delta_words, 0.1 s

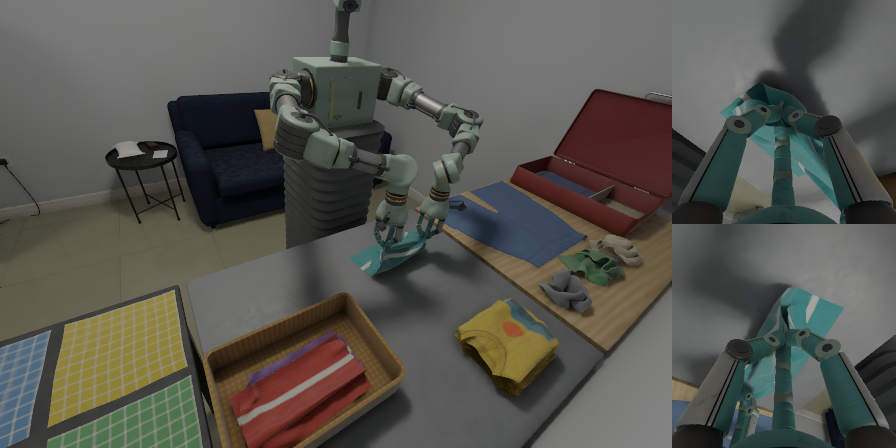R 202 557 645, 3 100 -4, -52 5 86, 0, tips 0 -6 147, 7 4 148, -8 4 148. L 368 600 753, 3 100 -3, 52 -4 -86, 2, tips 0 6 147, 8 -6 148, -8 -7 148. Base. Camera 1492, 5 61 79, 100 -8 0

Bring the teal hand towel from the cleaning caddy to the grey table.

R right 11 down 19 near 19 tipaway 0 open 50t500531476i462478463m540478461 L right 9 down 15 near 16 tipaway 0 open 45t500468476i463523462m537523463 B500500500
